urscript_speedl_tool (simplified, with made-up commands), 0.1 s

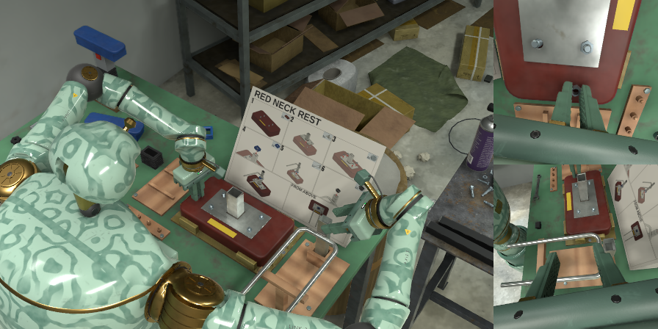R 173 1037 827, -63 67 39, 54 1 84, 47. L -162 1231 1082, 1 100 0, -72 0 -70, 12. Base. Camera 1298, -1 72 70, 100 2 0

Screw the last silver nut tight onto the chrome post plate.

right: speedl(in_tool([0.000, 0.000, 0.000, 0.00, 0.00, 0.00]), a=5)
right: rq_move(147)
left: speedl(in_tool([0.009, -0.015, -0.078, 0.00, 0.00, -0.40]), a=5)
left: rq_move(254)
set_base([0.000, 0.000, 0.00])
